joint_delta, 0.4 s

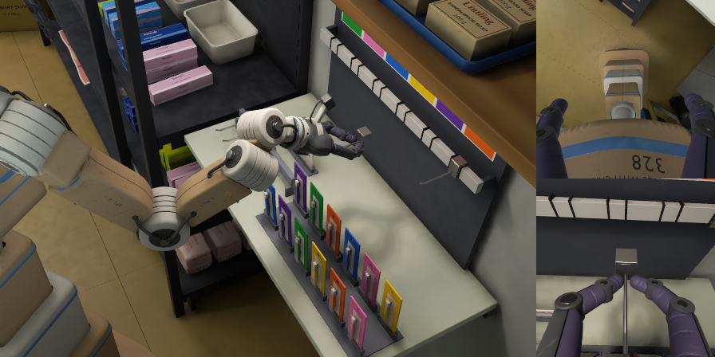R joints 22 25 51 104 -56 -71 132, 446 -667 259, 70 -50 -52, -58 -81 0, 6, tips 0 -10 146, 0 12 147. L joints 161 -15 -120 82 -35 73 -63, 284 -26 437, 0 0 -100, 0 -100 0, 126, tips 0 75 146, 0 -74 147. Torso joints 605. Base. Camera -442 -918 1124, 61 30 -73, 45 -89 1

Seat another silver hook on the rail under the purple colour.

R577642481287541569434494t500521488i500470482 L500502500502500498500500 B500500500
